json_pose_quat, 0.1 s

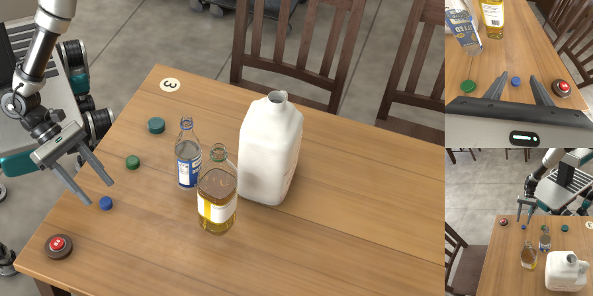R 571 144 56, 67 39 -63, 50 -86 1, 63. Camera 1453 68 1205, -59 27 -76, 39 92 2
{"arm": {"position": [0.571, 0.144, 0.056], "rotation": [0.110, -0.871, -0.237, -0.417], "gripper": 0.063}}

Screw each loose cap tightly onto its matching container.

{"arm": {"position": [0.570, 0.145, 0.050], "rotation": [0.114, -0.869, -0.240, -0.418]}}
